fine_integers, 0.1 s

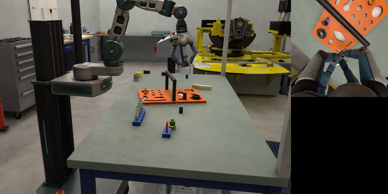R 611 97 188, 13 2 -99, -24 97 -1, 6, tips 0 -15 156, 30 0 156, 0 10 157, -33 0 156. Base. Camera 736 -1355 436, -22 93 -30, 97 23 0
61148,9736,18849,-3628,29897,48,550,0,-1474,15632,3009,0,15614,0,976,15683,-3251,0,15616,0,0,0

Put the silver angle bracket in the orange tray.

61036,9592,18934,-3624,29873,59,0,0,531,14428,-197,0,13896,0,-2320,13088,25,0,14014,2822,65,505
